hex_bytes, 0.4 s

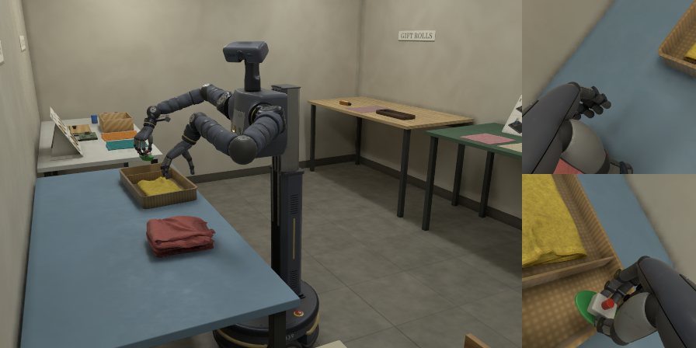R -600 591 2298, 0 100 1, -41 1 -91, 22, tips 15 27 124, 22 63 126, 4 64 125, -12 57 122, -28 59 109. L -323 522 1708, 10 100 1, 99 -10 13, 80, tips 15 1 124, 21 -95 125, 4 -94 125, -12 -95 121, -28 -95 106. Base. Camera 724, 0 30 96, 100 1 0

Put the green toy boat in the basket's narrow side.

8AA97D8A07F87FB801EE08008008008008008008008008008008008008008008008008008008008008002A3800800800800800800800800800800800800800800800800800800
